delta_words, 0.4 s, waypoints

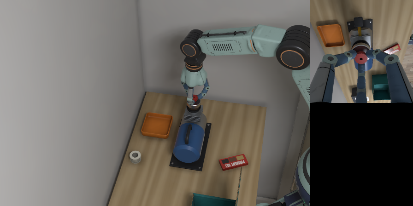R 82 1349 1318, 1 100 0, 66 0 -75, 25, tips 0 -21 147, 18 10 147, -17 10 147. Camera 1567, -3 72 69, 100 4 0

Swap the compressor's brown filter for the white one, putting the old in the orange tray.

R cw 37 open 13t500494499i505504499m495502500
